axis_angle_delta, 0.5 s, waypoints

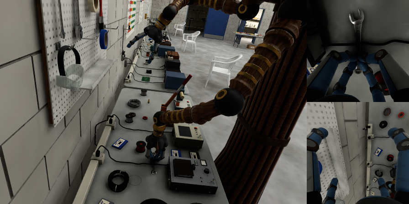R 701 -191 1309, 51 1 -86, -58 74 -34, 195, tips 0 -107 179, 107 0 179, 0 107 179, -108 0 179. L 543 162 760, 0 -4 -100, 71 70 -3, 8, tips 0 14 175, 14 -2 176, 1 -14 176, -14 2 176. Camera 631 1132 1588, -4 -90 -43, -99 -2 12

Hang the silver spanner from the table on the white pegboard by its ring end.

right position: -0.1 0.0 0.0; rotation: -0.98 -0.18 -0.09 0.1; gripper: 19.4; index: 0.0 0.0 0.0; middle: 0.0 0.0 0.0; ring: -0.1 0.0 0.0
left position: -0.1 -5.4 0.6; rotation: -1.00 0.04 0.00 1.5; gripper: 0.0; thumb: 0.0 -1.1 -0.7; index: -2.0 0.2 -1.2; middle: -0.2 1.9 -1.2; ring: 1.9 -0.2 -1.2
